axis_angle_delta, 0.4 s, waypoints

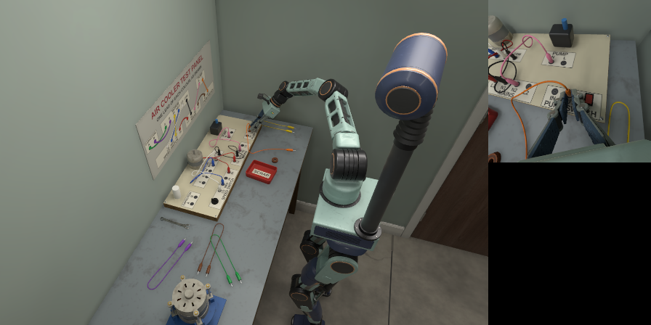R 524 -482 60, 56 26 -79, 42 -91 1, 11. Base. Camera 90 861 1245, 24 -65 -72, -95 -32 -2

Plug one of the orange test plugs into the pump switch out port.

position: 0.0 0.0 0.1; rotation: -0.52 0.84 0.14 0.1; gripper: 2.2
base: 0.0 0.0 0.0
